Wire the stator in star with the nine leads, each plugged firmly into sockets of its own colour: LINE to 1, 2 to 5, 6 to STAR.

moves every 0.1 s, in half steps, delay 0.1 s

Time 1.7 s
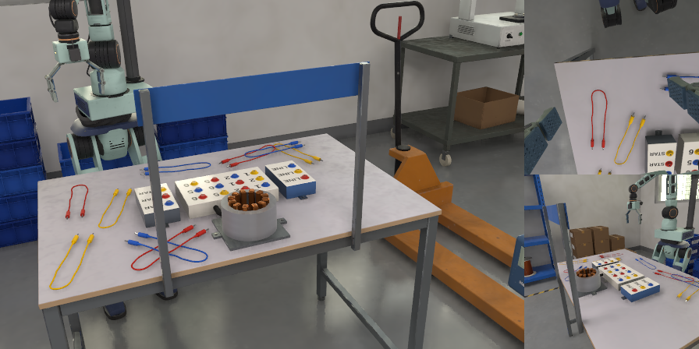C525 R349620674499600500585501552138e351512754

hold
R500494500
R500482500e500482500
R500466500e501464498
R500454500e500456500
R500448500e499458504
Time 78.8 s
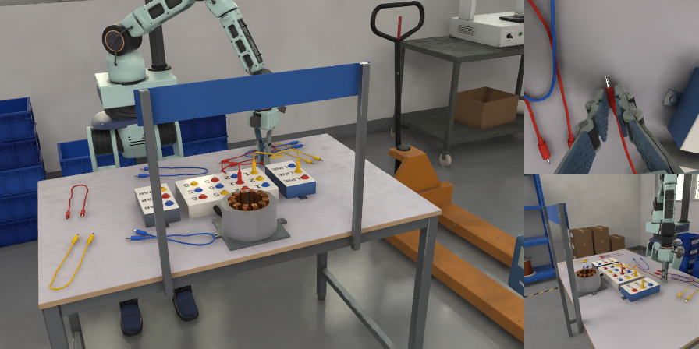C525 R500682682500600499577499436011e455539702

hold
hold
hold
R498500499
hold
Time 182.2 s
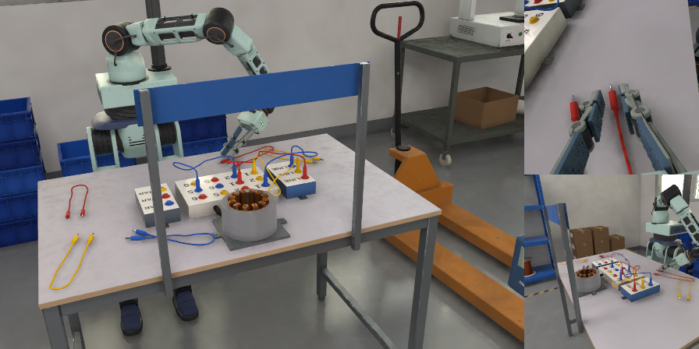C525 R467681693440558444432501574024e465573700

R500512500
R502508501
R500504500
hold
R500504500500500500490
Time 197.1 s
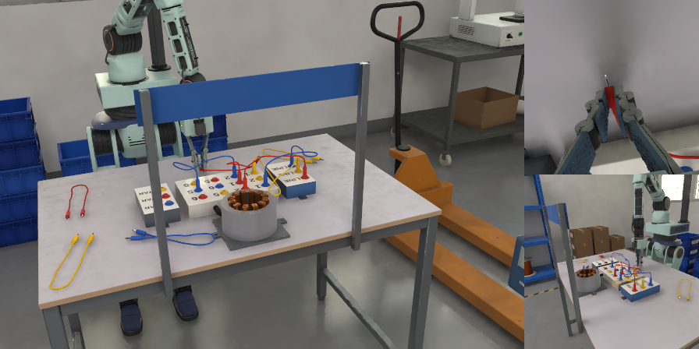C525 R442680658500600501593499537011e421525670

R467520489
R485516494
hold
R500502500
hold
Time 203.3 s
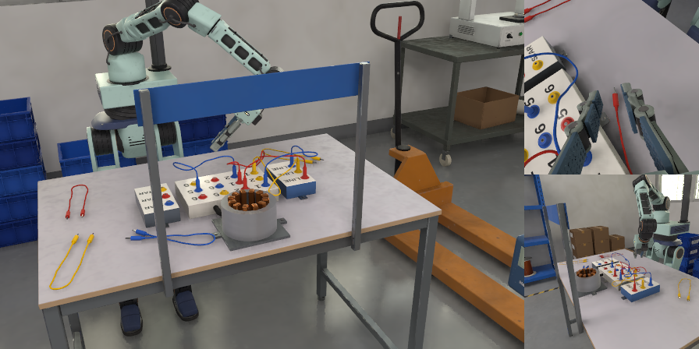C525 R462661654433574502503500600030e441555666

R500578500
R500552500e509536496
R500530500e501522494
R500512500
R500504500
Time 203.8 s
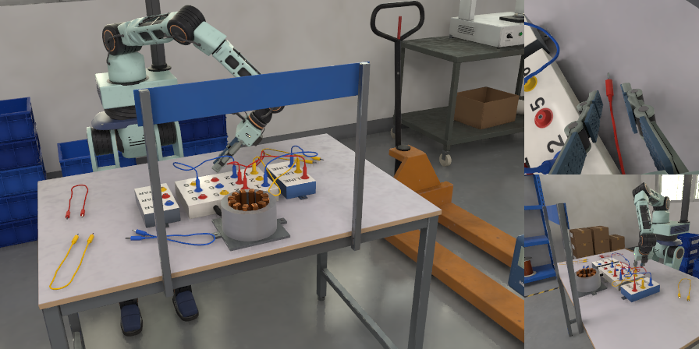C525 R462674654433574502503500600030e444565665

hold
hold
R491504500500504500494
R480512499499508502500
R468520496499512502500
R466526495500514500500
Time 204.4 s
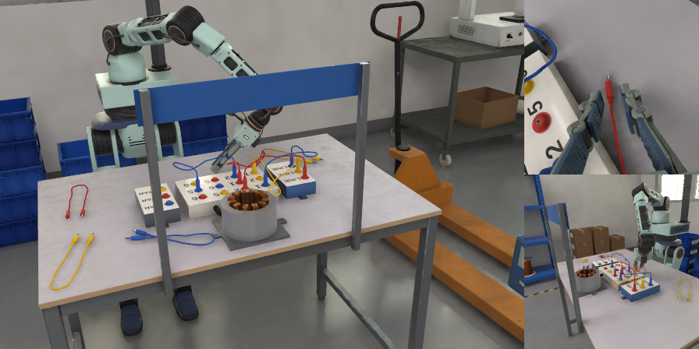C525 R459676654433574504507501600024e442565663

R472526496500512500500
R483522498500506500500
R493516501
R498510499
R500506500
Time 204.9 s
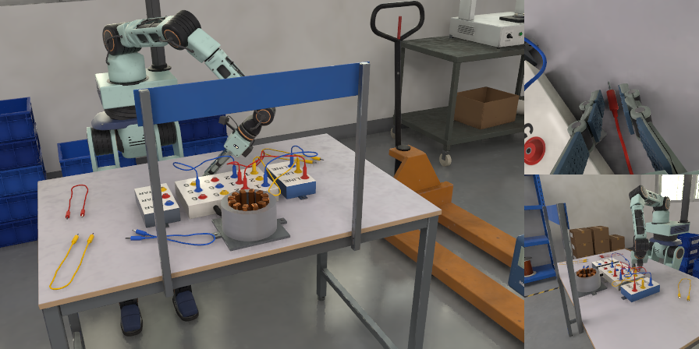C525 R454682653433574508513501599024e440568660

hold
hold
R500498500500502500476
hold
R501500498
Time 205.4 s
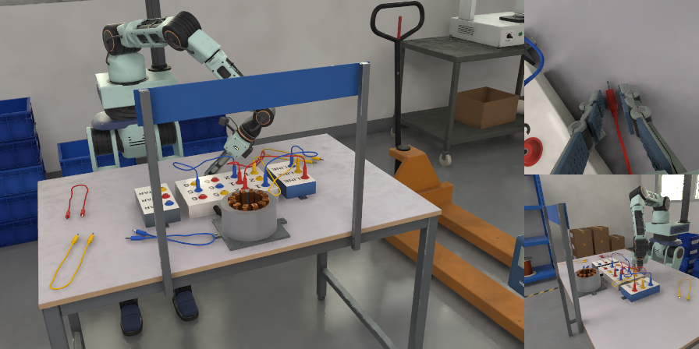C525 R454682653433574509514501599018e440568660

hold
hold
hold
R500502500
R500506500
R500512500
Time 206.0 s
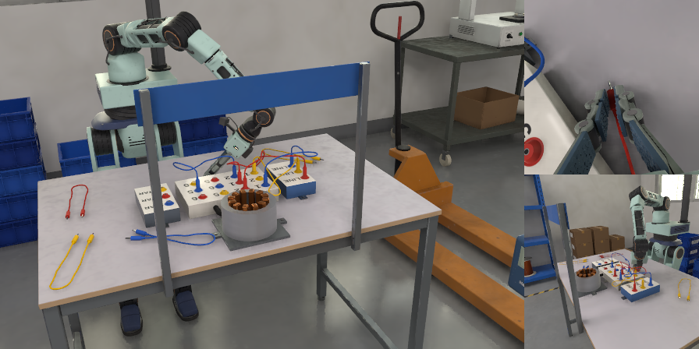C525 R454682653433574509514501599011e441568660

hold
R500514500
hold
hold
R500502500
R500486500
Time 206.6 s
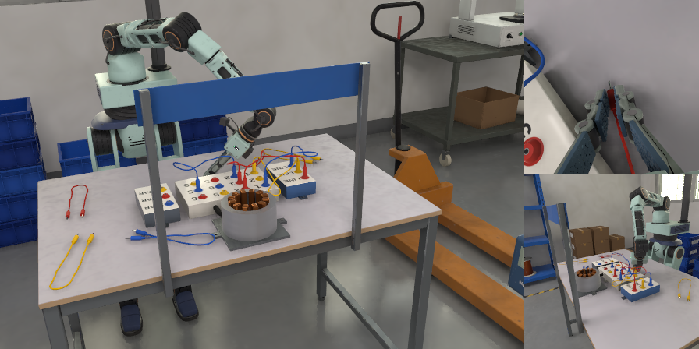C525 R454682653433574509514501599011e441569661

R500456500
R500428500499500497500
R498408499e472426501
R499396497501500498500e467424503
R499392497501500498500e468426508
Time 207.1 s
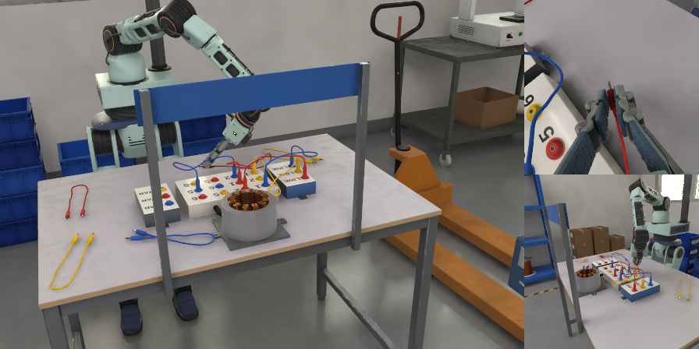C525 R454666653435576508514501599011e435551661

R499394497499500497500e467426514
R500404496499500493500e462428516
R499418493499500486500e454428514
R496446486498498474500e437426512
R495470479496498461500e419424511
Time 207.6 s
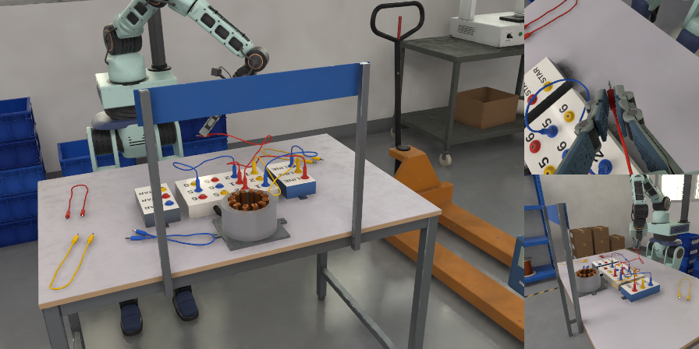C525 R454640651443582507513501599011e422530665

R493486476493498453500e407426513
R494494474493498449500
R495496472493498449500
R495498472494498447500
R495500472495496445500
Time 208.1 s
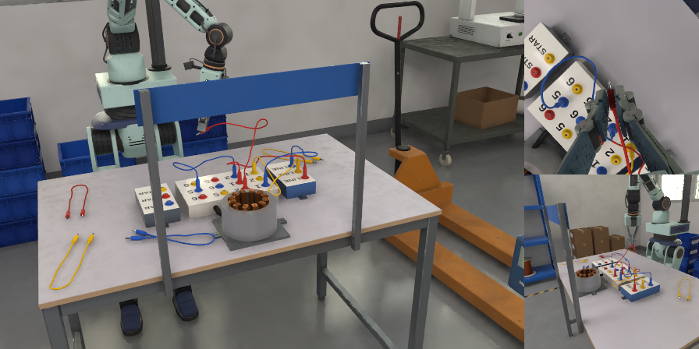C525 R452637644485599500511502599011e395512670

R495500472497496446500
R495500472496498448500
R496502470494498447500
R496504470495496445500
R496504470497496446500
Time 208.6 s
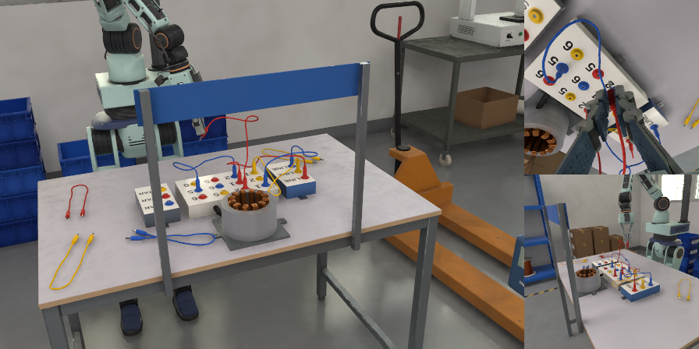C525 R450637637534594496508502600011e367512669

R496506470496498448500
R495514472497498451500
R496530478497498460500
R497544485499500472500
R501542494499500486500
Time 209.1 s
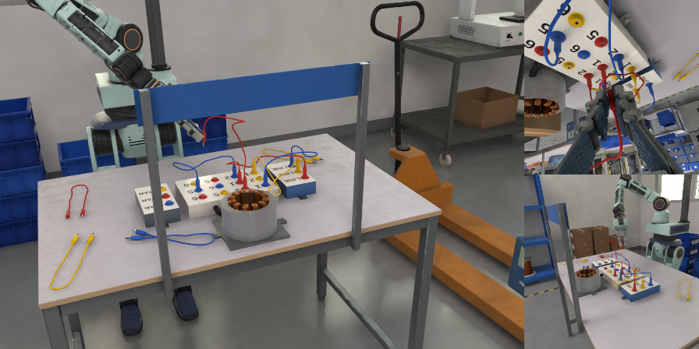C525 R449642630570571495506501600011e333543658

R499532497
R498518499500500500500
hold
hold
hold
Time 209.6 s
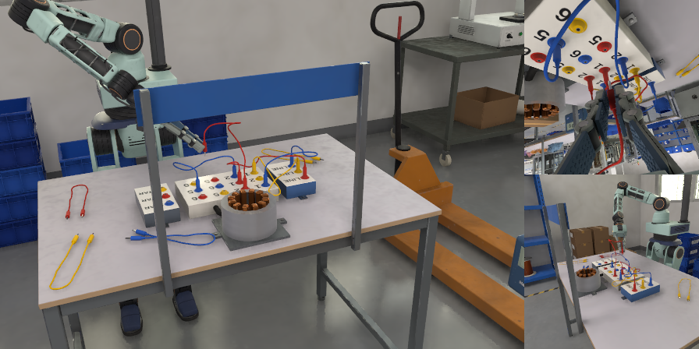C525 R449648629574568495506501600011e331548656

hold
hold
R504512497
R506528494503500499500
R509542491
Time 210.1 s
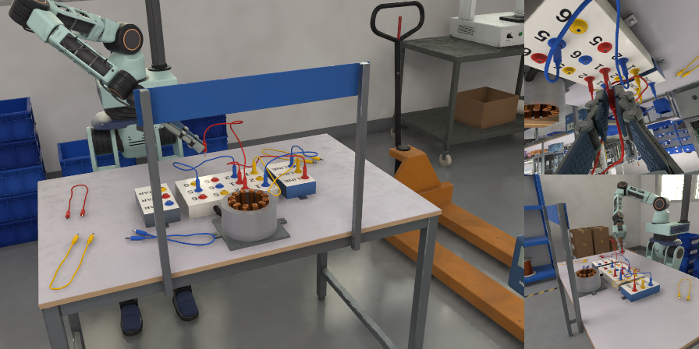C525 R449649629573568495506501600011e332549656

R510548490
R511548492
R514544496
R514532503
R514524512
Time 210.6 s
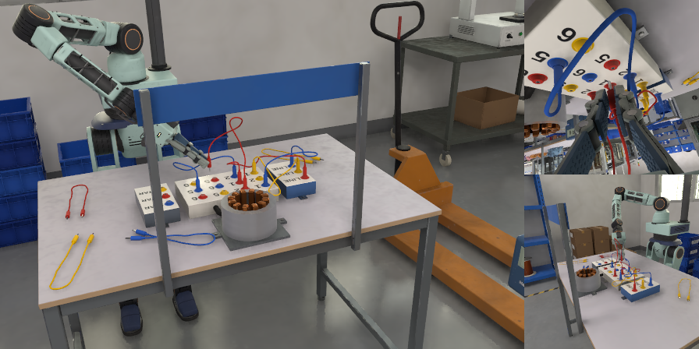C525 R453663627574567496506500600011e336560648

R511516513
R507512508
R504510505
R502512501
R500510500
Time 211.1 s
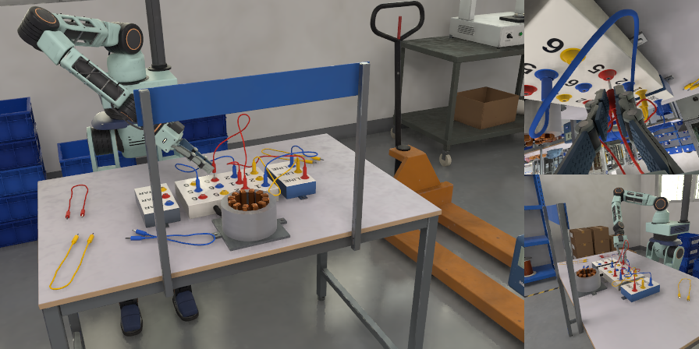C525 R455667630574568496506500600011e340561646

R500508500
R500504500
R500502500
hold
hold
R500508500
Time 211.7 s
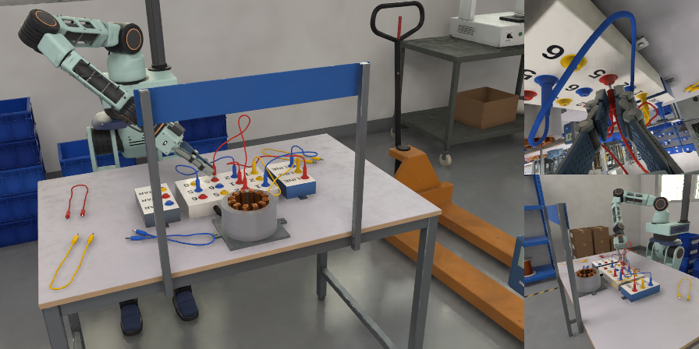C525 R455668630574567496506500600011e340562646

R500516500
R500522500
R498524499501500503500
R497526501
R497528501
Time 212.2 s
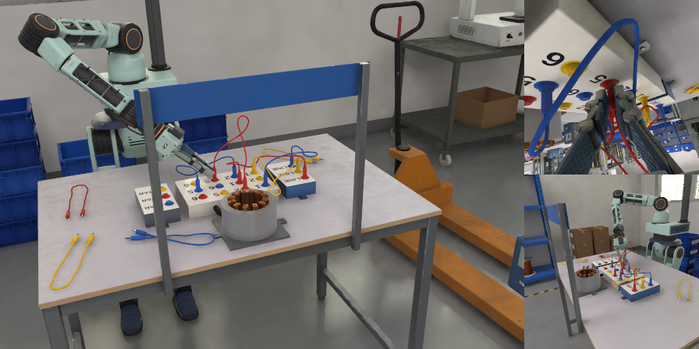C525 R455670630574567495506500600011e339565645

R497518501
R498514499
R498504499
R500496500
R500494500
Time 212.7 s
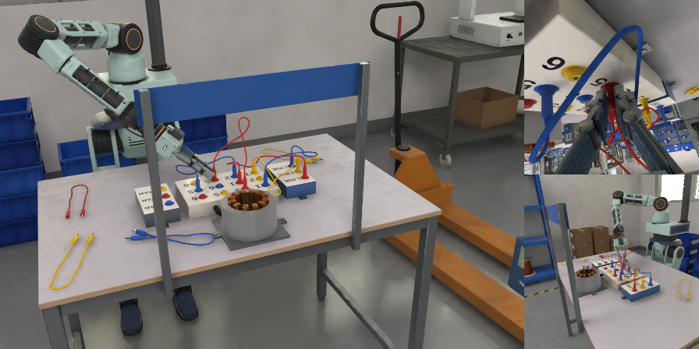C525 R455671630574567496506500600011e340564645

hold
R500494500
hold
hold
R500498500
R500500500499500497510
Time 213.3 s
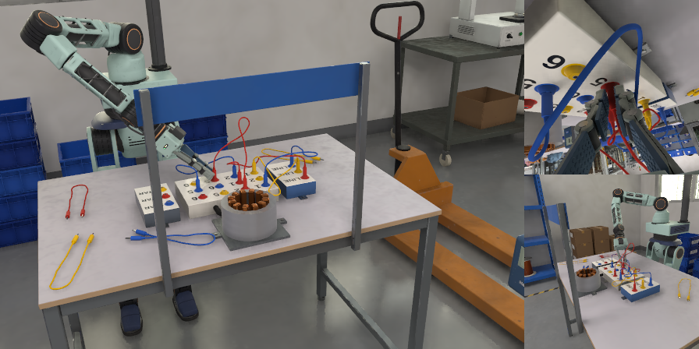C525 R455671629573569496506500600011e341562645

R500500500499500497509
hold
hold
hold
hold
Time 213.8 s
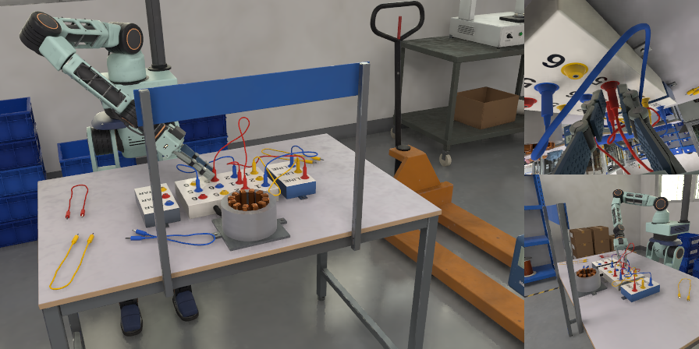C525 R455671629573568495506500600020e340564645

R497500501500500500504
R493496501
R486488501
R473472504
R460458503
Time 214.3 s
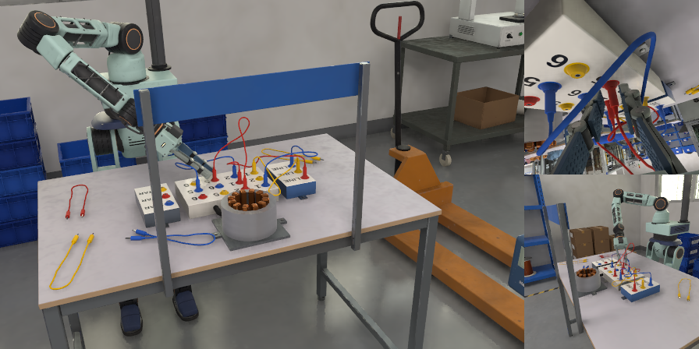C525 R451668630573568495506500600024e336561648

R448442504
R442432503500500500494
R439424495500504500500
R444422486500508500500
R453422470503512499500
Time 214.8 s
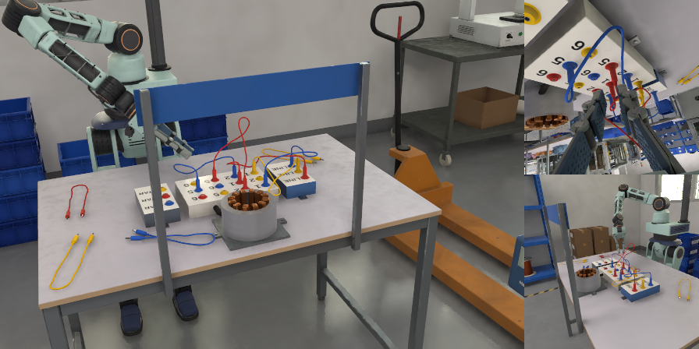C525 R436649629573568492510501600018e320550664

R458422455503518499500
R459432442500524500500
R459444433500528500500
R455466423500532500500
R448484415500536500500
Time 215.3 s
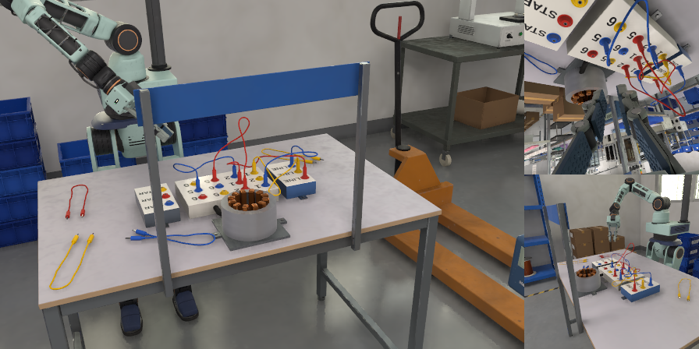C525 R424632613568569476533500594018e317538676

R445496412500536500500
R447498413500536500500
R447500413500538500500
R445500412501540503500
R445500412501538503500
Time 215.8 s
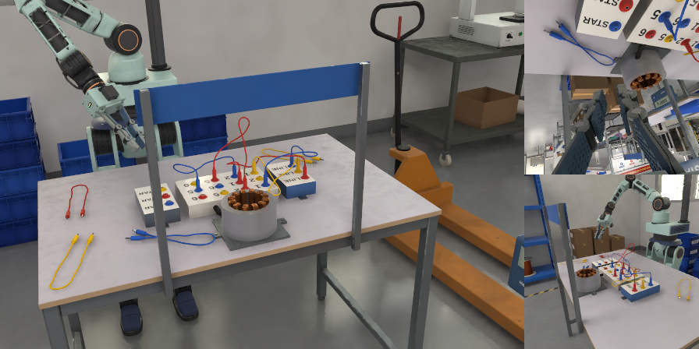C525 R408631588556569454564499577018e325530675

R445500412499538502500
R445502412499538502500
R445502412501538503500
R447506413502538501500
R449516413500536500500
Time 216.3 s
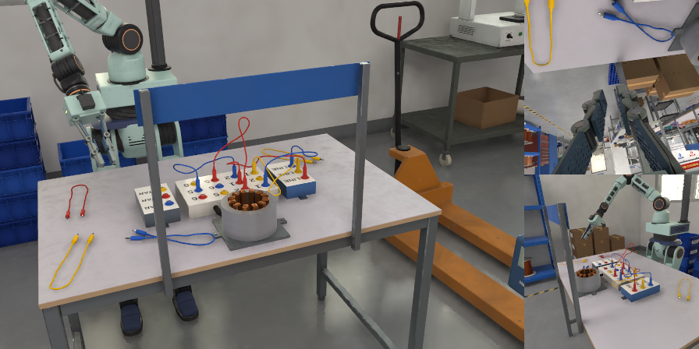C525 R394632564537570439586499551018e339526667

R451536422501534503500
R456554429501532503500
R463566434501530503500
R460576435501528503500
R462580436499528502500
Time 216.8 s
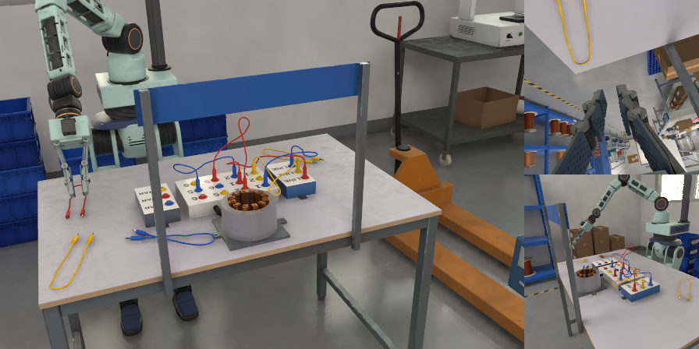C525 R383644546519571432596499526018e352531655

R463580437499528502500
R463578437502528501500
R464578440502526501500
R471574453501522503500
R480566469501516503500
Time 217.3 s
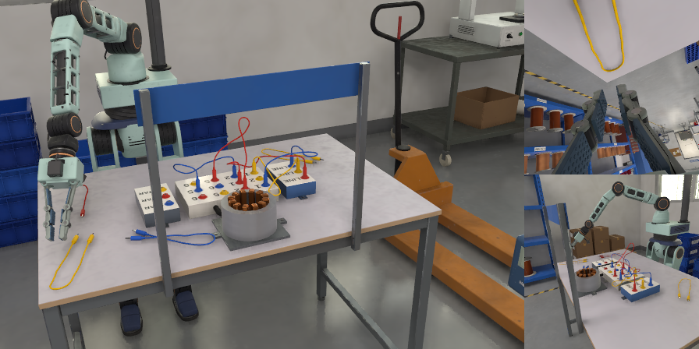C525 R372666527501571430600500501018e370555639

R491548484499508502500
R496532495
R497514501500502500500
hold
hold
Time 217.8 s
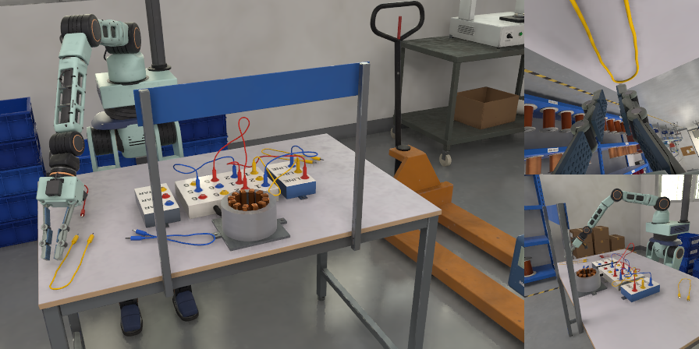C525 R370673525498571430600500496018e373562637

hold
hold
R501506494
R501512485
R502518476
R503524470
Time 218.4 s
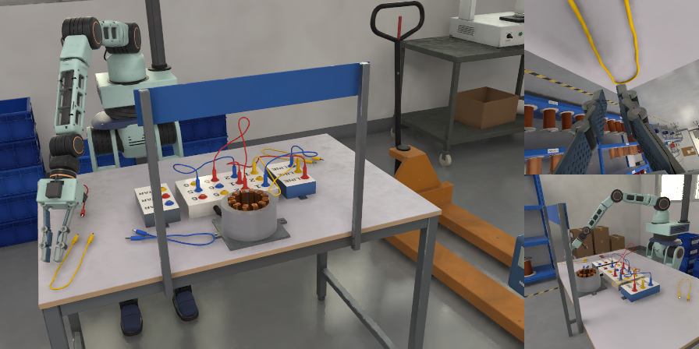C525 R370675522497571430600500496018e374567636

R504524468499500502500
R504524472
R502522483
R499520493
R500514500
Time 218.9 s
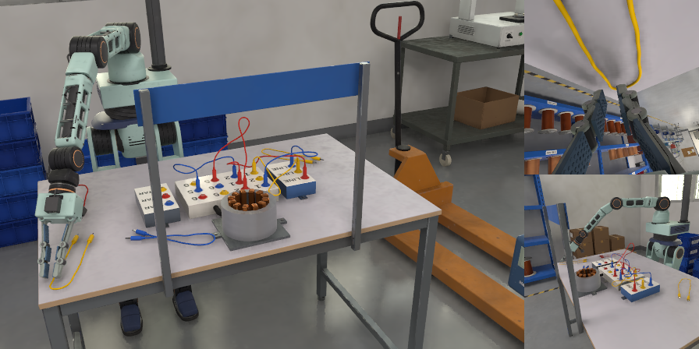C525 R371681516497571430600501496018e377577635

R500508500
R500504500
hold
R500504500500500500482
hold
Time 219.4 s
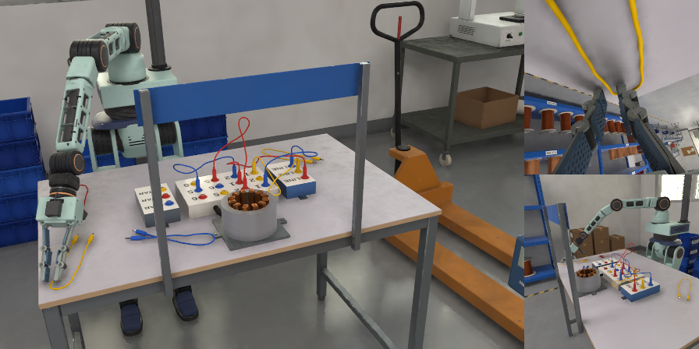C525 R371683516497571429600501496018e376579634

hold
hold
hold
hold
hold
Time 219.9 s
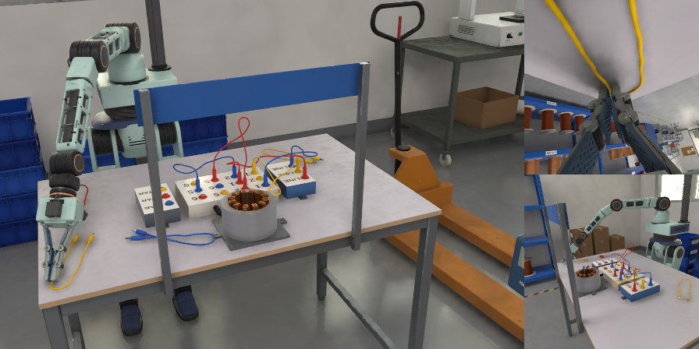C525 R371683516497571429600501496003e376580634

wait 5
R499494502
R500484504
R501468503500502500500
R500458504
R501442507500504500500
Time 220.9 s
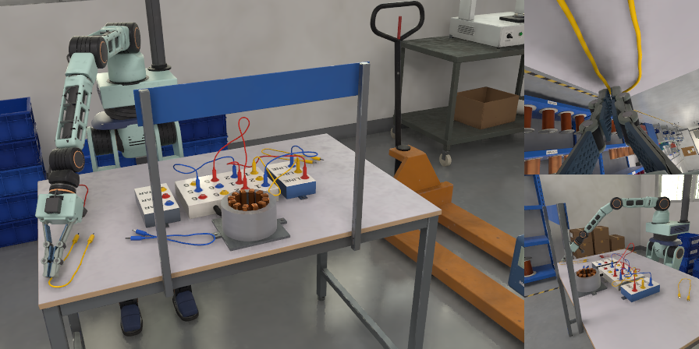C525 R371679517497571429600501496003e377573635

R500432509500504500500
R500416509500504500500
R501406510500506500500
R501392507500508500500e522418526
R501384507500506500500e520418531
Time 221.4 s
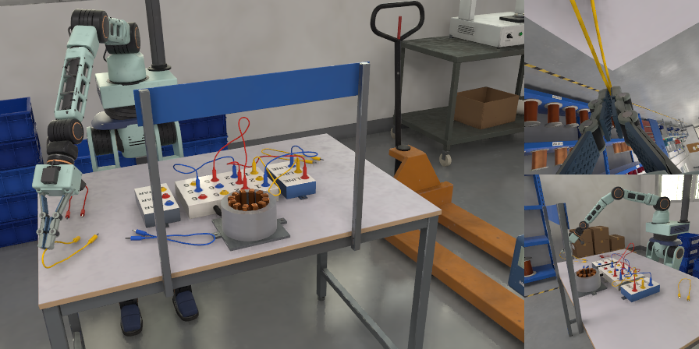C525 R372656519494570429600500491003e382552640

R500378509499508502500e521420536
R502376513500508500500e524422540
R503386520500508500500e529430543
R505398528500510500500e533434545
R507414542499512502500
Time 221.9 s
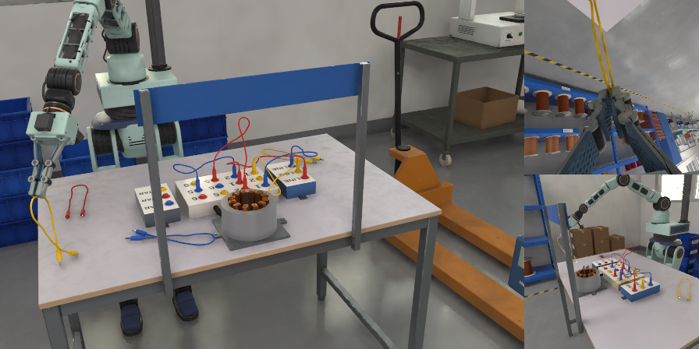C525 R372625523489570429599500484003e388532651

R509426555502512501500
R510442567502514501500
R510456578500514500500
R513470593500516500500
R516480606502516501500
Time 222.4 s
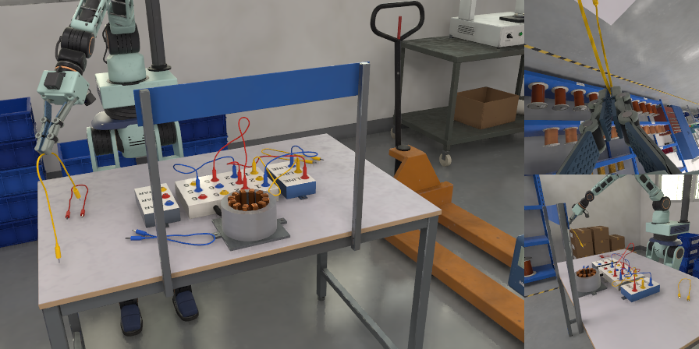C525 R374607542480569431596500472003e402516669

R517492616501518503500
R518500623501518503500
R519502626502520501500
R519502626502520501500
R520502624501520503500
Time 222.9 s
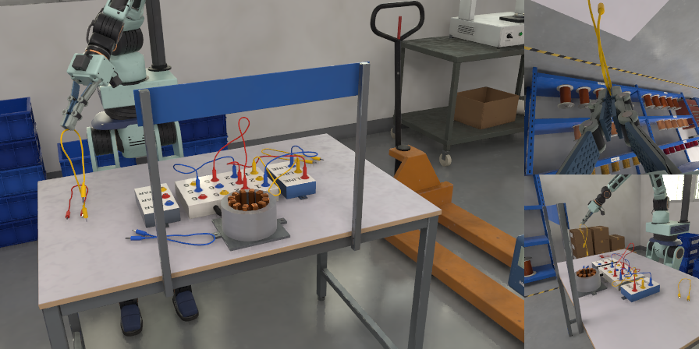C525 R379606575469569435590499457003e422509694

R520502627501520503500
R519502626501518503500
R520502624502518501500
R527502619502520501500
R537502613501520503500
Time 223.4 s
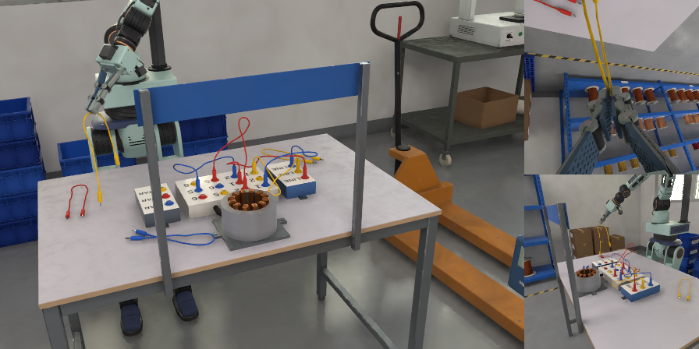C525 R385606609459570441582499442003e436513726

R547502607501518503500
R555504600501518503500
R564504591502518501500
R576506586502518501500
R587508579502520501500
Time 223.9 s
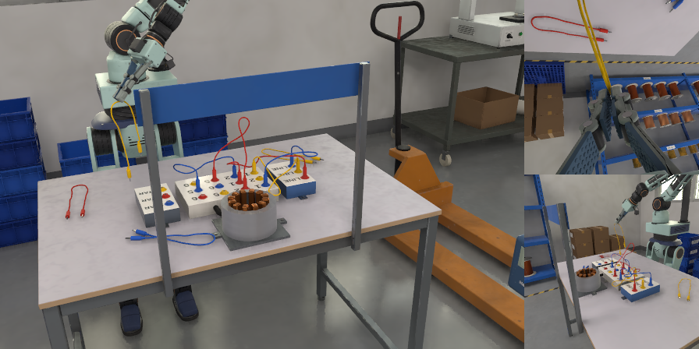C525 R400608637449570449571500429003e443528757

R596510570502518501500
R600512563502518501500
R598516558503516499500
R585524545503514499500
R567532536500514500500
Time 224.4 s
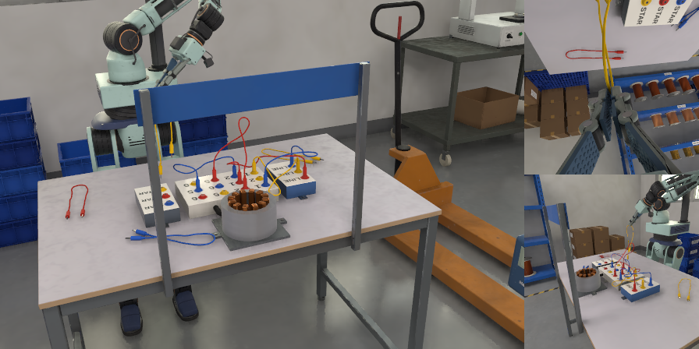C525 R423610654442569458559501419003e446540767

R543540525500512500500
R523548517501508498500
R499556506501506498500
R480564496501506498500
R458572489501504498500
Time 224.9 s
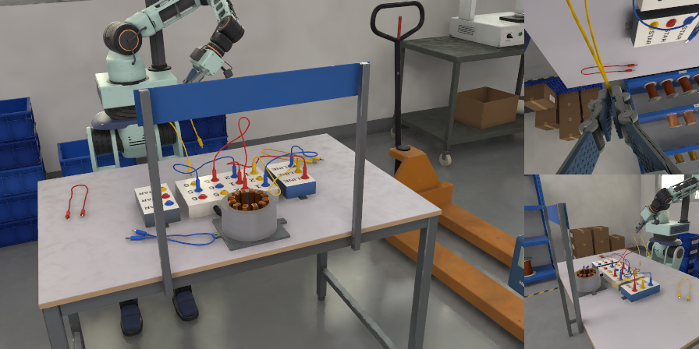C525 R432622661438569464551500414003e451549767

R442578480
R427584475
R419588470
R419588470501500498500
R420588471
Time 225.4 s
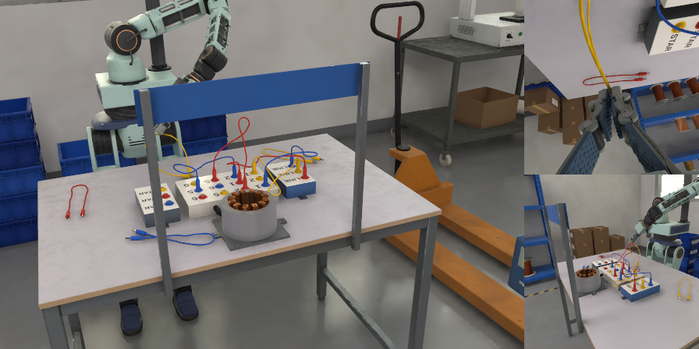C525 R413647654437570466549501413003e461558754

R426586474
R434584476
R445574480
R450568482499500497500
R460558485
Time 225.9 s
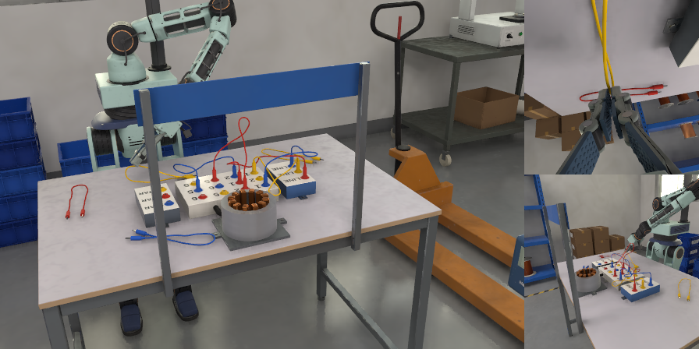C525 R395670647437570466549501413003e468568732

R468548487
R479538493
R484530496501500498500
R493518496
R496510498
